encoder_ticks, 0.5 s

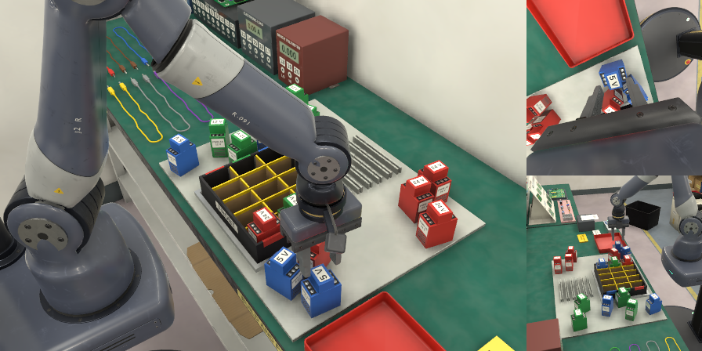R joints 31 29 104 1 47 64, 382 -192 121, 0 1 -100, -100 9 0, 43. Torso joints 511. Base. Camera 81 -622 756, 34 68 -65, 86 -50 -7
2401,2382,3233,2054,2580,2776,43,511,0,0,2048

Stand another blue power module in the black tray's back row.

2401,2389,3233,2051,2573,2781,43,511,0,0,2048
